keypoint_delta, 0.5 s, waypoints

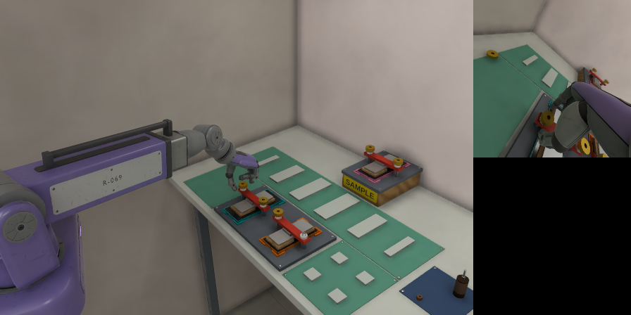R -28 699 1056, 0 100 0, 84 0 55, 24, tips 16 17 122, 15 77 123, 7 36 86, -9 32 78, -18 32 71. Base. Camera 766, -3 50 87, 100 7 0

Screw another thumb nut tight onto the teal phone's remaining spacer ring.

R498502501508501497491501503t500504500i500496500m500500500r500500500l500500500
